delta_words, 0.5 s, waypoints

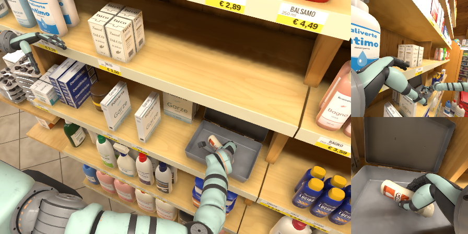R 173 917 565, -21 87 46, 85 -7 52, 26, tips 14 18 105, 19 57 105, 4 56 105. L -362 524 630, 70 45 -56, -71 40 -58, 81, tips 13 10 103, 18 -89 104, 3 -89 105. Camera 948, 0 79 62, 100 0 0

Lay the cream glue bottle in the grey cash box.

R down 1 tipaway 0 open 21t499490499i499512500m500512500 L right 1
